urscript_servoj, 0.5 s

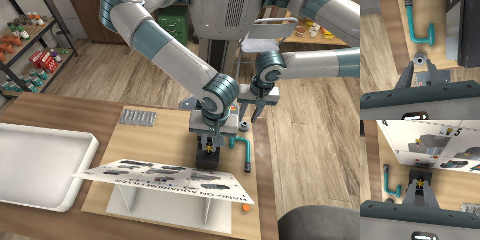R joints 106 9 -115 75 -69 73 61, 682 -9 129, 0 0 -100, -2 -100 0, 22. L joints 89 36 -94 119 -93 86 -96, 511 134 77, 0 0 -100, 1 -100 0, 40. Torso joints 716. Base. Camera 968 -35 696, -55 -13 -82, -16 99 -5
servoj([1.8453, 0.1575, -1.9996, 1.3165, -1.2026, 1.2774, 1.0650]) # right
rq_move(212) # right
servoj([1.5518, 0.6253, -1.6449, 2.0838, -1.6311, 1.5007, -1.6696]) # left
rq_move(176) # left
set_torso([0.716])
set_base([0.000, 0.000, 0.0000])

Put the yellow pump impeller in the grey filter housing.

servoj([1.8154, 0.1538, -2.0125, 1.3173, -1.2265, 1.2487, 1.0748]) # right
rq_move(254) # right
set_base([0.000, 0.000, -0.0003])
